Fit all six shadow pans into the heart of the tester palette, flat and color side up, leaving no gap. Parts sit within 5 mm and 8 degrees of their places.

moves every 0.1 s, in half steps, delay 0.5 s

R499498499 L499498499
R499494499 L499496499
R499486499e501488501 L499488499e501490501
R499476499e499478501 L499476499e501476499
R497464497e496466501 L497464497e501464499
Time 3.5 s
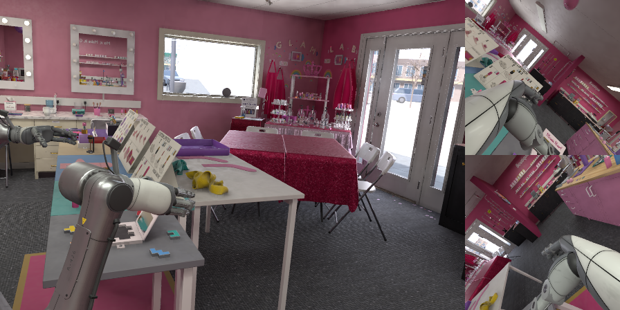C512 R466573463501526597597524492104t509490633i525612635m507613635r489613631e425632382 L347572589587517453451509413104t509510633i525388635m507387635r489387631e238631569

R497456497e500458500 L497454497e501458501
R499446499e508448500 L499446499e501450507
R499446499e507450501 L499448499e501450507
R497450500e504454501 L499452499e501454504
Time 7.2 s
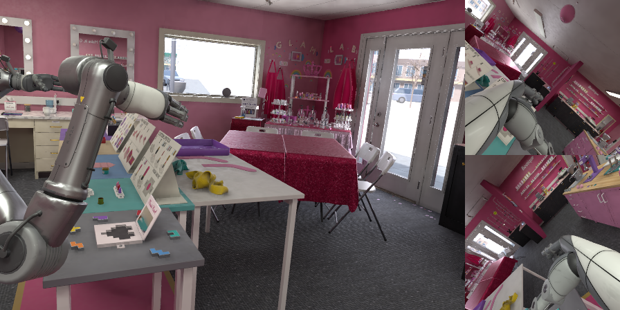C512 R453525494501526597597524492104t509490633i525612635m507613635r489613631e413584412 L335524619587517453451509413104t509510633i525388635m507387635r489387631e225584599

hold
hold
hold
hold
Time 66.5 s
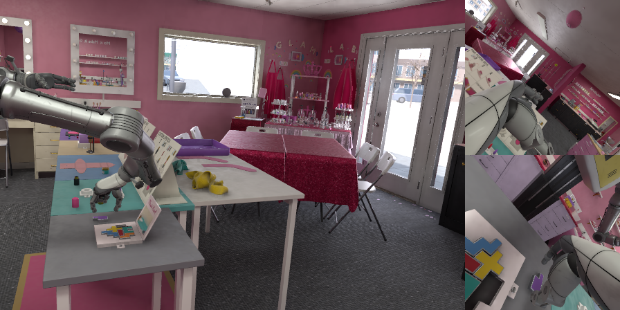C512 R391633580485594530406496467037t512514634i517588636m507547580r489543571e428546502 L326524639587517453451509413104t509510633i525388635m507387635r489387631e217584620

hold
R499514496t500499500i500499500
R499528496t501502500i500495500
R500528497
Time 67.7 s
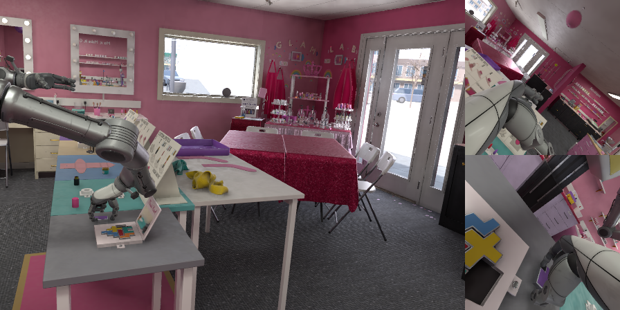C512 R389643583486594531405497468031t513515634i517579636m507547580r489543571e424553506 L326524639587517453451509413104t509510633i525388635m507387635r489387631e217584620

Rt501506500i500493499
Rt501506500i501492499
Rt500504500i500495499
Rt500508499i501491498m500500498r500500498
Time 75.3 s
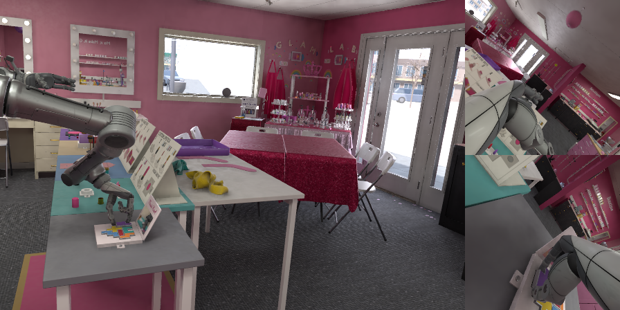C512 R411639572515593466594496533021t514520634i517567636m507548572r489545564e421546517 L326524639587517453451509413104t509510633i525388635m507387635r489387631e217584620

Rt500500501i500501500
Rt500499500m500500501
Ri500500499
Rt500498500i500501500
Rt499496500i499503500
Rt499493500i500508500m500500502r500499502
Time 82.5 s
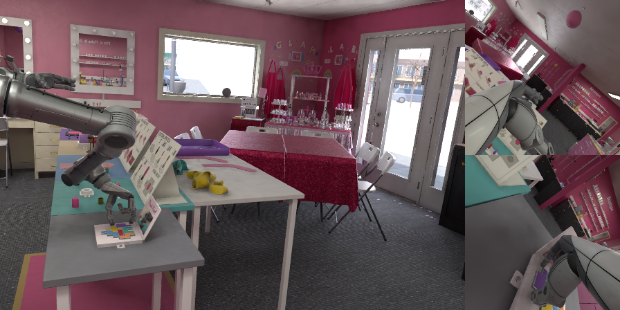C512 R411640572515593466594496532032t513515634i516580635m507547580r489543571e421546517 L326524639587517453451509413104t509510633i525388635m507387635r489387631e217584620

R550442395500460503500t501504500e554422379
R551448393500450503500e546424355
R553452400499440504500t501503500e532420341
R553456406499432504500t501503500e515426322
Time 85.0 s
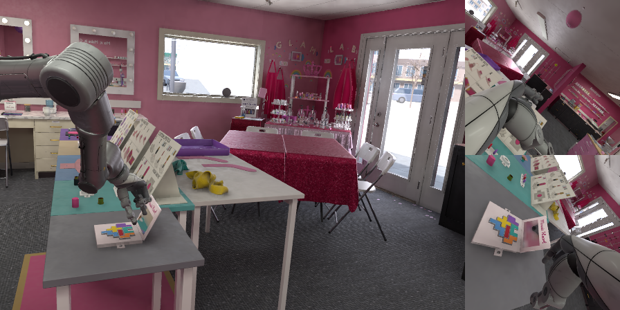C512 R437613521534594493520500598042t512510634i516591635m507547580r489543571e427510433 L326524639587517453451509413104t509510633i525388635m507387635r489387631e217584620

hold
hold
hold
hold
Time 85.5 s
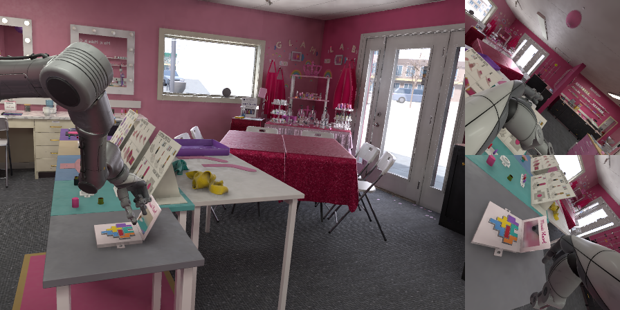C512 R437613521534594493520500598042t512510634i516591635m507547580r489543571e427510433 L326524639587517453451509413104t509510633i525388635m507387635r489387631e217584620

done
